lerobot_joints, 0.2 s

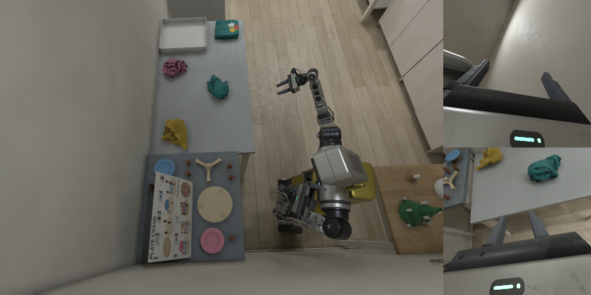R joints -19 42 77 105 -99 96 -36, 280 -586 1046, 78 9 -61, 12 -99 0, 48. L joints 36 -14 -23 138 34 26 129, 218 179 1441, -19 31 93, 19 94 -28, 110. Torso joints 430. Base. Camera 510 313 2233, 7 -37 -93, -99 -11 -3
{"right_j1.pos": -19.3, "right_j2.pos": 41.7, "right_j3.pos": 76.9, "right_j4.pos": 104.6, "right_j5.pos": -99.1, "right_j6.pos": 96.2, "right_j7.pos": -36.3, "right_grip.pos": 44, "left_j1.pos": 35.9, "left_j2.pos": -13.7, "left_j3.pos": -23.0, "left_j4.pos": 138.3, "left_j5.pos": 33.8, "left_j6.pos": 26.2, "left_j7.pos": 129.4, "left_grip.pos": 100, "t1.pos": 429.8, "forward.pos": 0.0, "left.pos": 0.0, "turn_left.pos": 0.0}

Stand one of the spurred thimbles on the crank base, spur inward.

{"right_j1.pos": -19.2, "right_j2.pos": 41.8, "right_j3.pos": 76.6, "right_j4.pos": 104.5, "right_j5.pos": -99.2, "right_j6.pos": 96.1, "right_j7.pos": -36.2, "right_grip.pos": 44, "left_j1.pos": 35.9, "left_j2.pos": -13.5, "left_j3.pos": -22.9, "left_j4.pos": 138.1, "left_j5.pos": 33.8, "left_j6.pos": 26.4, "left_j7.pos": 129.5, "left_grip.pos": 100, "t1.pos": 429.8, "forward.pos": 34.5, "left.pos": 0.0, "turn_left.pos": -0.7}
